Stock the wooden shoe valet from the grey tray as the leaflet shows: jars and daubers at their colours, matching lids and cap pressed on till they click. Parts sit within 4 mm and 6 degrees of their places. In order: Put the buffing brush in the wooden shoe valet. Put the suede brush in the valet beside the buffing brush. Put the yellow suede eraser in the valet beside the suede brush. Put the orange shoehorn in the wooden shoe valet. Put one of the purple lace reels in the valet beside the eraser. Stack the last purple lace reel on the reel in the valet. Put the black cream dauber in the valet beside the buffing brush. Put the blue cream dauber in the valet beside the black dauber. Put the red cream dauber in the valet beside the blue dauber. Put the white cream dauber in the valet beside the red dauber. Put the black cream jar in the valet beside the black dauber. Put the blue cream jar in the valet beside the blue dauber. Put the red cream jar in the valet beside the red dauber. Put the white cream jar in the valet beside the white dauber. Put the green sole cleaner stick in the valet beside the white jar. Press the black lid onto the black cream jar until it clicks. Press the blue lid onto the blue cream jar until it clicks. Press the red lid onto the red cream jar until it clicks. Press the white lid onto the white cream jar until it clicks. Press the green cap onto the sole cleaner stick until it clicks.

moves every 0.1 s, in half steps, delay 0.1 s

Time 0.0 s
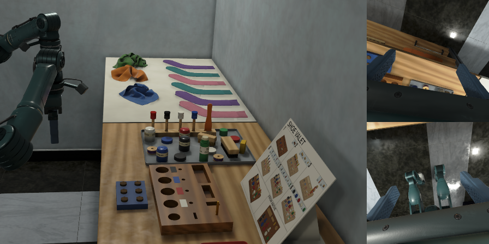C523 R415647559500600500524500403110e406626492 L395636633500600501476499597110e339616669

hold
R500496500 L500496500
R500484500e500484500 L500484500e500484500
R500468500e500466500 L500468500e500466500
R500454500e500456500 L500454500e500456500
R500446500e498452504 L500446500e502454496
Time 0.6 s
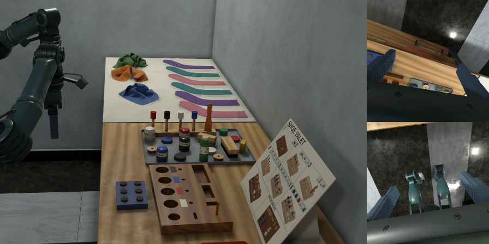C523 R415642559500600500524500403110e406622492 L395631633500600501476499597110e339612669

R500450500e500454503 L500452500e502456496
R500456500e500458500 L500456500e500458500
R500460500e502460499 L500460500e498458501
R500458500e500458500 L500458500e500456500
R500460500e500458500 L500460500e500458500
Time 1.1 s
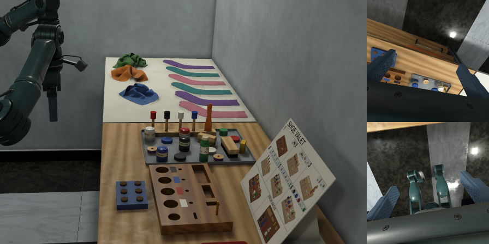C523 R415630559500600500524500403110e406610493 L395618633500600501476499597110e339600668

R500460500e500458500 L500460500e500460500
R500464500e500462497 L500464500e500462503
R500474500e502468496 L500474500e499466506
hold
hold
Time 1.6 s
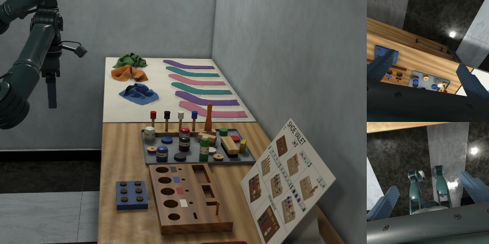C523 R415621559500600500524500403110e406600492 L395609633500600501476499597110e339590669

hold
hold
hold
hold
B502502495
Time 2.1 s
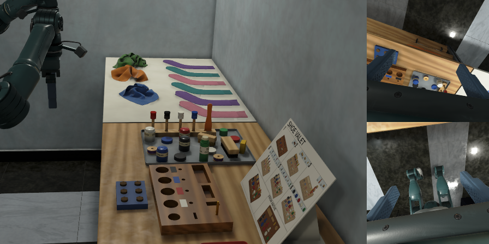C523 R415621559500600500524500403110e406600492 L395610633500600501476499597110e339590669

B505507487
B509511477
B512515469
B516519461
B519523453
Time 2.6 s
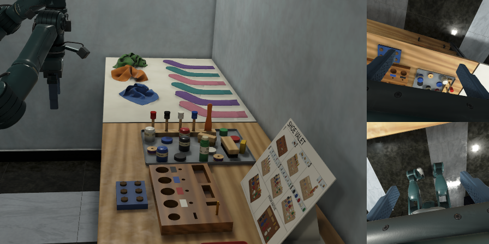C523 R418621557500600500517500401110e405600491 L404610633500600501483499599110e348590672

B522526446
L501500502 B524529440
B526531434
B528533430
B530534426
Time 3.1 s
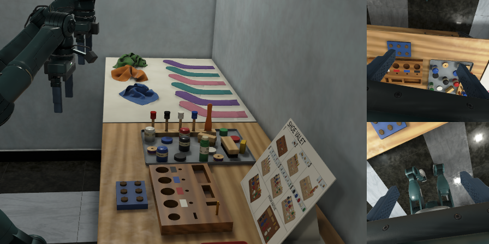C523 R426621551500600500495500400110e399600490 L428609628500600501505499600110e380590678

B531536424
B532536422
B532536422
B532536423
B531536424
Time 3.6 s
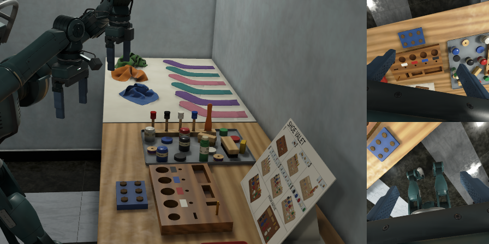C523 R433621541500600500467500406110e390600489 L457609614500600501533499595110e425590675

B530534427
B528532431
B526530436
B523528441
B521525448
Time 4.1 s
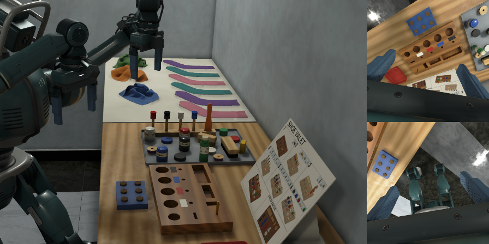C523 R438621530500600500444500417110e382600491 L480610594500600500556499583110e465590662

B518522455
B515518463
B511514471
B507510480
B504506488
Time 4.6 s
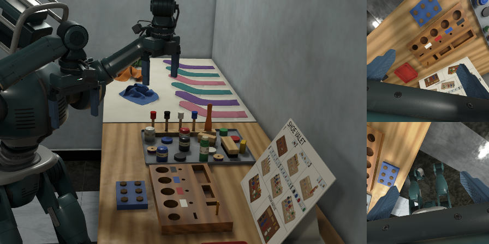C523 R439621523500600500433500426110e378600493 L490610581500600500567499574110e487590649

hold
hold
hold
hold
hold
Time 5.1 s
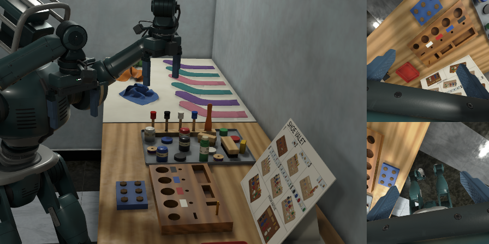C523 R439621523500600500432500427110e378600493 L490609580501600500568499573110e489590647

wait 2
L500502500
L501506502500498497500
L501508502501498494500
L501510502502498493500
L501514502501496492500
L502518503500494490500
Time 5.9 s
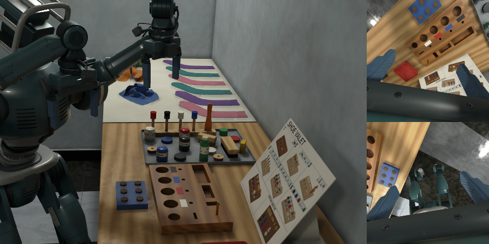C523 R439621523500600500432500427110e378600493 L490611580504600501567497574110e489590647

L504520505502494489500
L504522505501496487500
L502524503499496486500
L504526505501494484500
L504528505500494483500e508512507
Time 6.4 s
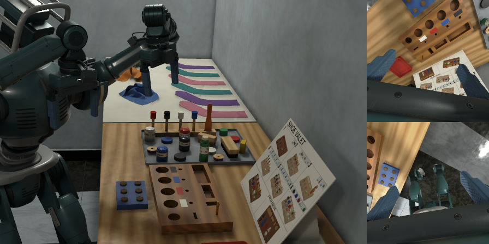C523 R439621523500600500432500427110e378600493 L491617581515599502563489577110e490591650

L504528505499494481500
L502530506497496480500
L502532506496496478500
L507530500491498474500
L523520484484504472500
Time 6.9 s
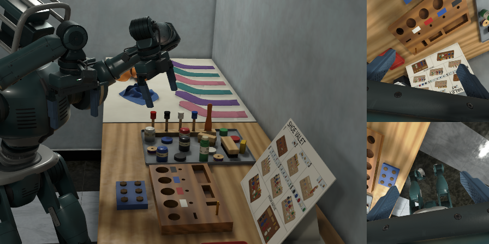C523 R439621523500600500432500427110e378600493 L492625583533594502556479580110e491593652

L539502465479510468500
L552484452476516468500
L557470446477520465500
L559460442479522461500
L558450443479522458500e508516497
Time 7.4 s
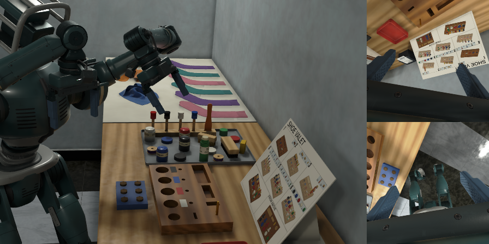C523 R439621523500600500432500427110e378600493 L503624573557580481558477579110e492596654

L554442446481522454500e509516499
L551434448482524451500e507514500
L545426450484524447500e507512502
L536420454486524443500e507514502
L528414457491524440500e507514502
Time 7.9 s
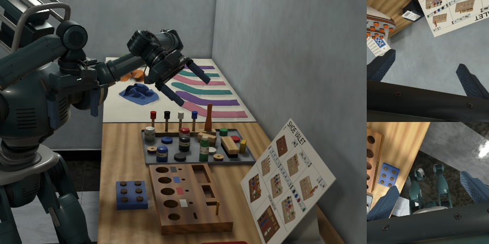C523 R439621523500600500432500427110e378600493 L517608559578546456561464570110e494599654

L519410461493522436500e507514502
L507406465495522432500e507516502
L493406470497520431500e507516502
L481410474500518428500e507516502
L469414478502514424500e507516502
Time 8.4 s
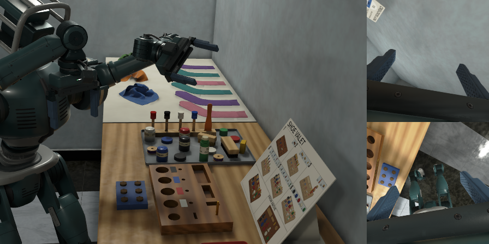C523 R439621523500600500432500427110e378600493 L520584549579495439544435562110e496603654

L459420481505512422500e507516502
L447428484508510420500e505516504
L436438487509506417500e505516504
L429452487510502416500e507518502
L425466488510500416500
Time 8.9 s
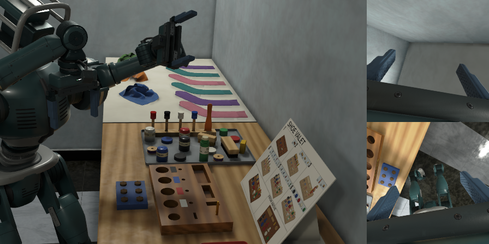C523 R439621523500600500432500427110e378600494 L508564544552451430494416554110e497607655

L420482489512496415500
L419496490512494412500
L420512489512490412500
L426526487514486413500e507522502
L432540485514484413500e506520501
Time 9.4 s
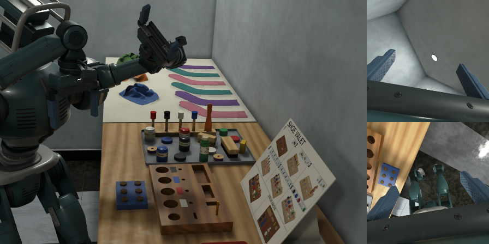C523 R439621523500600500432500427110e378600493 L487560541508436424432441543110e498610656

L443552482514482411500e505518504
L478562474520476416500e505520504
L544556468529472442500e504518505
L599544473538474475500e503520508
L623536485542478497500e503522508
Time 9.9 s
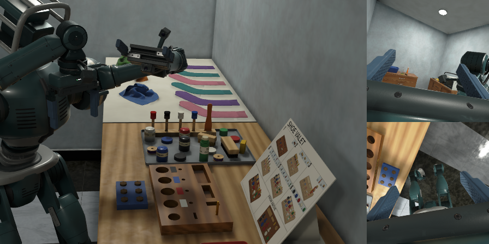C523 R439621523500600500432500427110e378600493 L480574535483456412402498519110e499615656

L620538499541482505500e503520508
L608540513539488506500
L600542526537492507500
L589542537534498510500
L575542545533504511500
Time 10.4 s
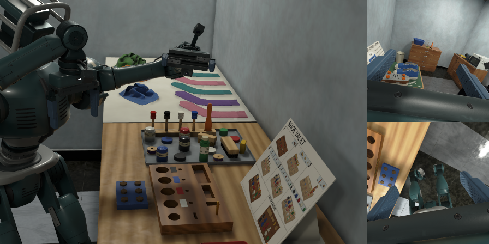C523 R439621523500600500432500427110e378600493 L510584536497491400400493503110e500620658

L560538552530508510500e500516507
L555540562527510513500e500518510
L568554577527508513500e497516517
L607588606531496512500e494520532
L642630641538482515500
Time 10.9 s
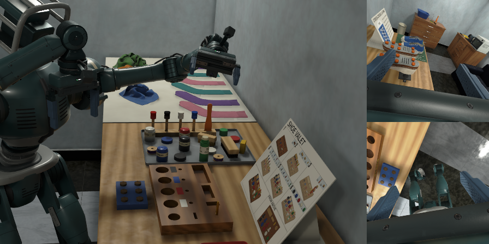C523 R439621523500600500432500427110e378600493 L528596551491517402402481506110e500625662

L650652673543474518500
L627656692544472520500
L594650704544474523500
L566648717546478519500
L543640709552486507500
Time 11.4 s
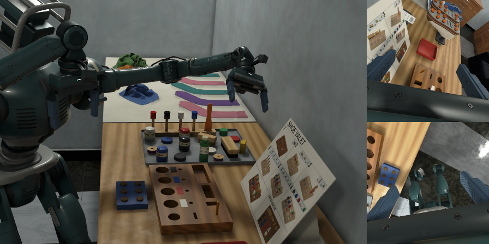C523 R439621523500600500432500427110e378600493 L562633597504550414408468477110e495631675

L523618678555498494500
L511590641554508486500
L506570617551514485500
L501560610548514487500
L497550604544514493500
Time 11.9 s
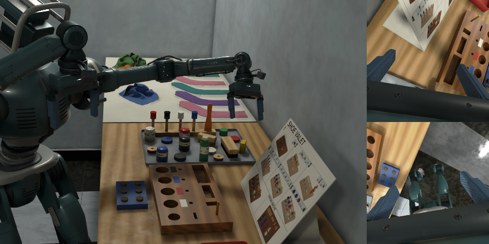C523 R439621523500600500432500427110e378600493 L568662641509583445408486464110e490632684

L493542599539514496500
L490534591536514499500
L489528587533512501500
L488522578530510503500
L486518569525510504500
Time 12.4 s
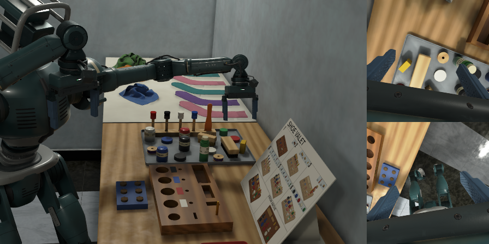C523 R439621523500600500432500427110e378600493 L566673668507597476404500473110e488633687

L486516562524508505500
L487512554521506505500
L487508544515506504500
L490506534512506503500
L494504526510504503500
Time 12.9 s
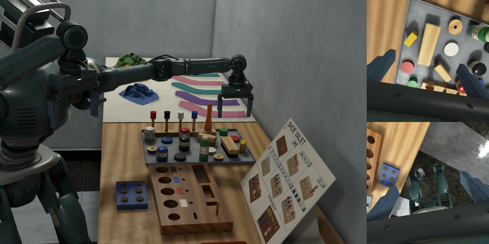C523 R439621523500600500432500427110e378600493 L562677683502600495402501481110e487633689

L496502518507502502500
hold
L500500503
hold
L500500500
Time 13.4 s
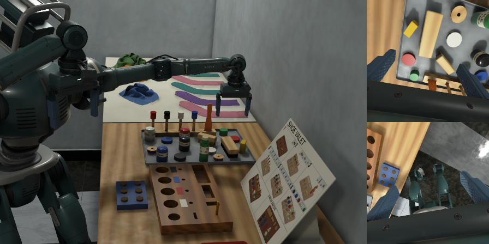C523 R439621523500600500432500427110e378600493 L561677688500600500402500483110e487633689

hold
R496500498500502500500 L500510500500500500460
R481500491500506500500e474490494 L498538501500500500460
R468500484500512500500e454482491 L497566500500500500460
R463500480500514500500e447480492 L496582501500500500461
R471500484500512500500e458482496 L498586501
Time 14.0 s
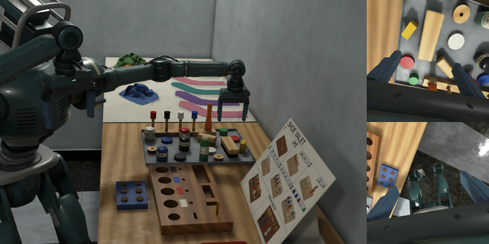C523 R435621521500600500429500430110e373598492 L561685687500600500401500483088e486634690

R484500492e476490498 L500578503500500497500
L500562500
L500532500
hold
hold
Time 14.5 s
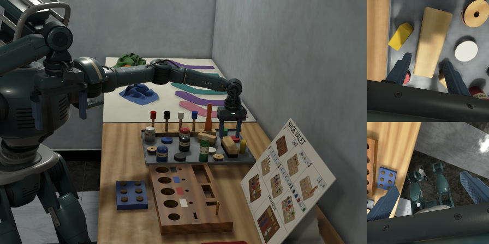C523 R431621519500600500425500434110e367595492 L561703688501600500401501483058e486636690

hold
hold
L500516500
L500530500
L500536500498500501500
L500532500
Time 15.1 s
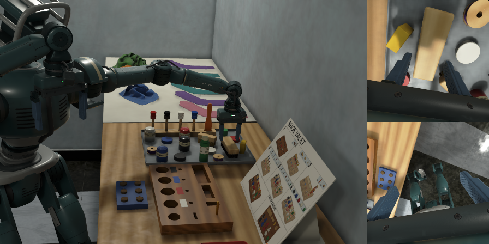C523 R431621519500600500425500434110e367595492 L561706688501600500402501483058e486637689

L500520500
hold
hold
hold
L500498500500500500460
L500500500500500500460
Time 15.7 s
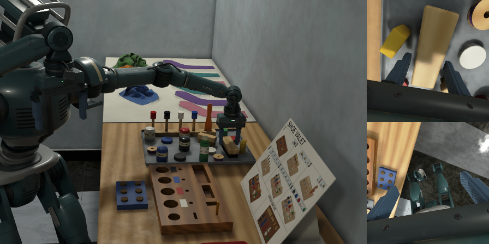C523 R431621519500600500425500434110e367595492 L561710688500600500401500483058e487638688

L500500500500500500460
L500500500500500500460
L500500500500500500490
L500500500500500500490
L500500500500500500490
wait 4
L499470498
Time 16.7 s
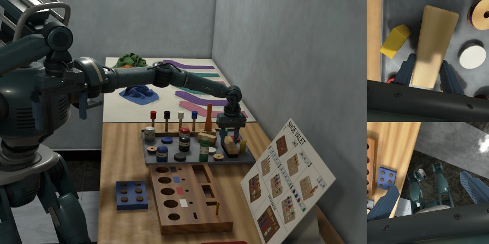C523 R431621519500600500425500434110e367595492 L561710688500600500402500483043e487638688

L497440492
L491416484
L484406472
L476408453
L469420436
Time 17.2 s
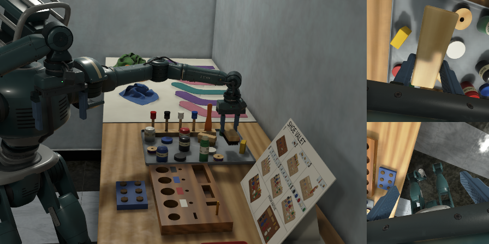C523 R431621519500600500425500434110e367595492 L558691683501600500402501483043e484634693

L461438422500502500500
L455454414
L452470407
L451480402
L450492400500502503500
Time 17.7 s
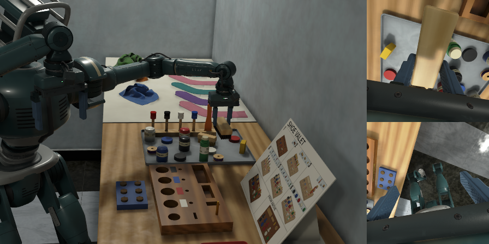C523 R431621519500600500425500434110e367595492 L547678661502600500401502483043e480633696

L449500399
L450508400
L449518403
L453536408
L458554419498502501500
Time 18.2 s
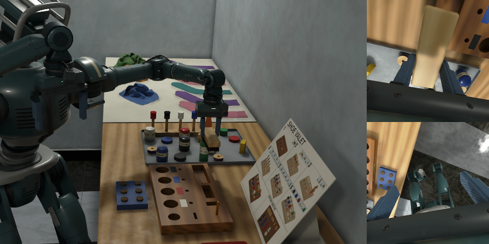C523 R431621519500600500425500434110e367595492 L534680635501600500401501484043e484633692

L469570441
L481576464
L490566483
L496550495
L500526500
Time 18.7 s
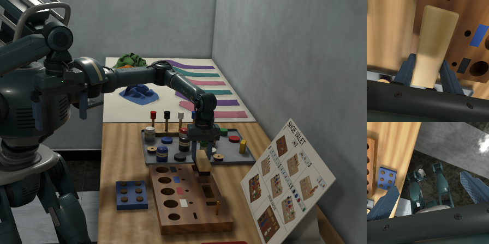C523 R431621519500600500425500434110e367595492 L528697623500600499401500485043e488636688

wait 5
L500498500
hold
hold
hold
L499506498
L499512498500500497500
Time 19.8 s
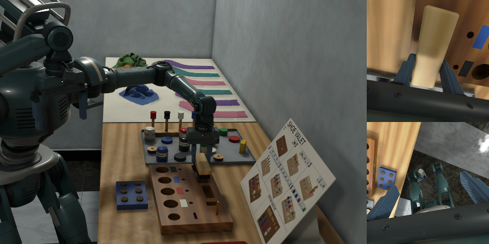C523 R431621519500600500425500434110e367595492 L528699624500600499401500485043e488637688

L499512498
L499508498
L500510500
L500512500
L500518500
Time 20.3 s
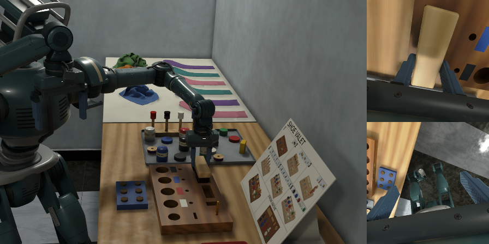C523 R431621519500600500425500434110e367595492 L528702623501600499401501485043e488637687

L500522500
L500524500
L500520500
L500512500
hold
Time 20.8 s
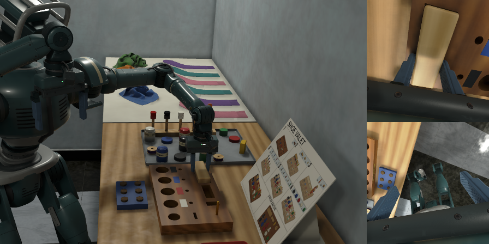C523 R431621519500600500425500434110e367595492 L528708623501600499401501485043e488638687

hold
hold
L498502501500500500513
hold
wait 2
L500494500
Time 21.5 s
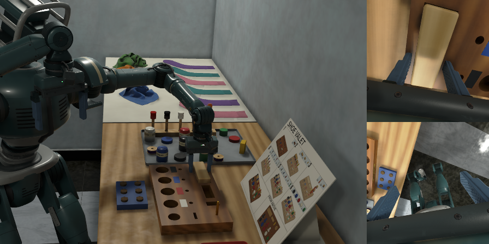C523 R431621519500600500425500434110e367595492 L528708623501600499401501485056e488638687

L502460503500498500500
L504426512500496500500
L506412535500488500500
L509418560500478500500
L511436583500470500500
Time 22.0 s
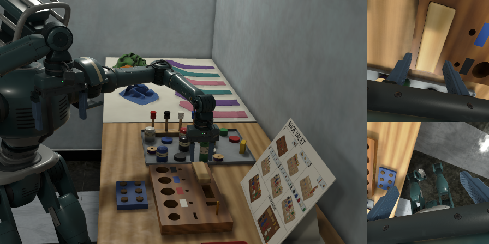C523 R431621519500600500425500434110e367595492 L528695627502600499402501481056e486636690

L513454597501464502500
L517470604501462502500
L516482607500462500500
L516492607500462500500
L516498607500462500500e460490529
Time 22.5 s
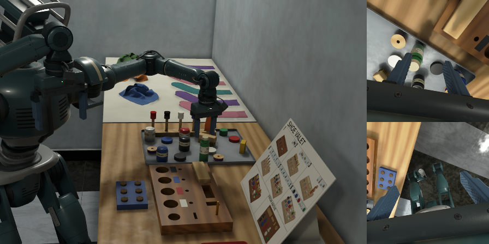C523 R431621519500600500425500434110e367595492 L532684652501600500413501451056e474630702

L516504607501462502500e463494524
L516508607500462500500e470496520
L516516607500462500500e476496515
L515526605502462499500
L515542598502466499500
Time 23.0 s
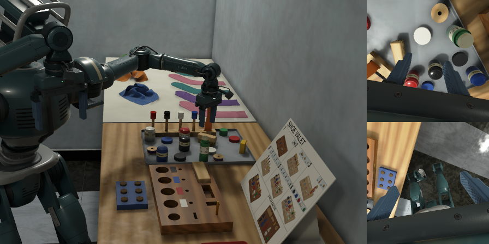C523 R431621519500600500425500434110e367595492 L536685681501600499435500424056e465628708

L514558587500470500500
L509570560500478500500
L505572534502488499500
L502546513
hold
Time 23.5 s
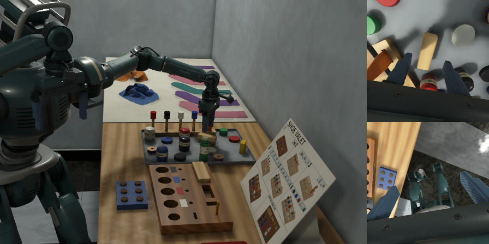C523 R431621519500600500425500434110e367595492 L539701700501600500455500411056e465628707

hold
hold
L500500500
hold
L500502500
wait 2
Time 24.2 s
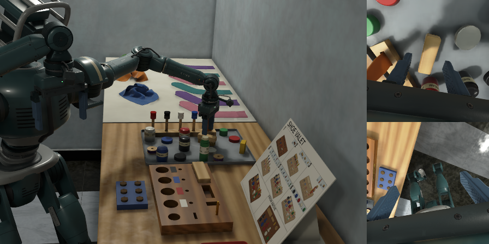C523 R431621519500600500425500434110e367595492 L539703701501600500455500411056e466628707

hold
L499516498501500502492
L499530498501502502500
L499534498
L499530498
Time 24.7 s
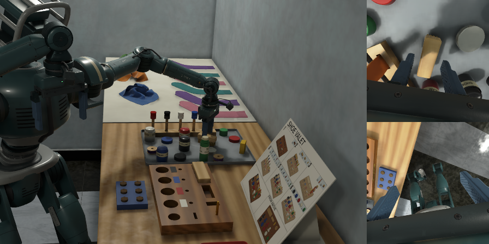C523 R431621519500600500425500434110e367595492 L539707701500600501454501411048e467629706

L499518498
L500506500
hold
hold
L500500500500500500460
L500500500500500500460
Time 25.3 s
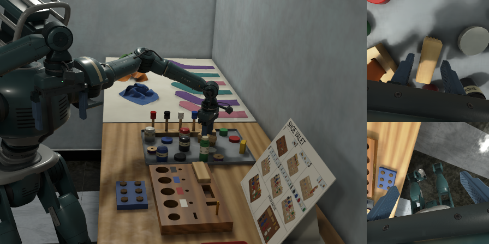C523 R431621519500600500425500434110e367595492 L539710700500600500454501411048e468629706

L500500500500500500460
L500500500500500500463
hold
hold
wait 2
L500470497
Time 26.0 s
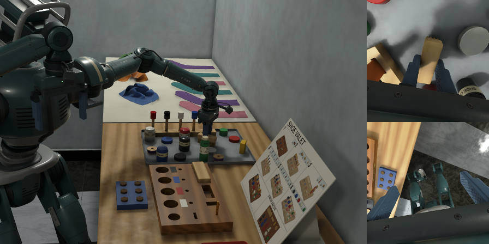C523 R431621519500600500425500434110e367595492 L539710700500600500454501411027e468629706

L501440494500502500500e483496510
L499416481500506500500e481498511
L498408467500508500500
L497412445500512500500
L495424429498518501500
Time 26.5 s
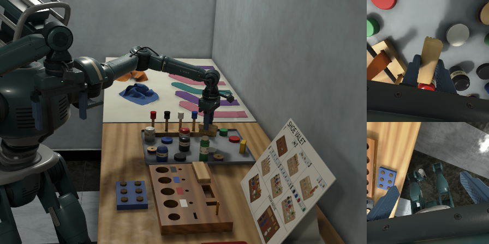C523 R431621519500600500425500434110e367595492 L539694696501600500451501413027e464628708

L496440414498522501500
L495456402501524502500
L495470395501524502500
L494480393500526500500
L494490393498526501500
